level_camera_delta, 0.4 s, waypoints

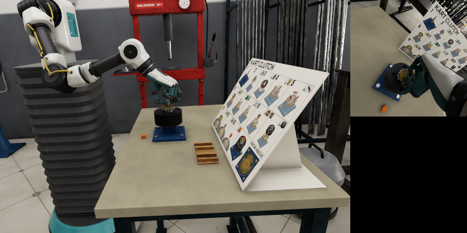R -38 216 759, 0 100 0, 100 0 6, 7, tips 16 32 106, 18 61 108, 6 45 62, -10 43 56, -22 42 51. Base. Camera 1185, -2 32 95, 100 5 0

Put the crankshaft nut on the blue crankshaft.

R498501502499570500493t501508496i502490494m500499501r500500500l500500500 B500500500
